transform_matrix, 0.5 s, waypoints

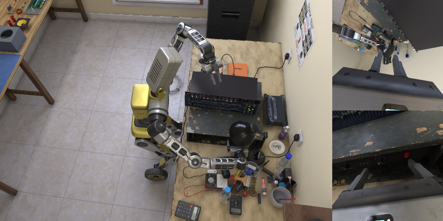R 563 -168 813, 1 90 -44, 100 -1 0, 110. L 402 45 1205, 33 -54 -77, 85 53 0, 29. Base. Camera 248 -996 2587, -8 51 -85, 100 6 -6
right matrix: 0.007 1.000 0.010 0.563 0.437 -0.012 0.900 -0.168 0.900 -0.002 -0.437 0.813; gripper: 0.110
left matrix: -0.412 0.848 0.334 0.402 0.654 0.530 -0.539 0.045 -0.634 -0.003 -0.773 1.205; gripper: 0.029
base: 0.000 0.000 0.000

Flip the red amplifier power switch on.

right matrix: 0.002 1.000 0.021 0.564 0.437 -0.020 0.899 -0.140 0.899 0.008 -0.437 0.809
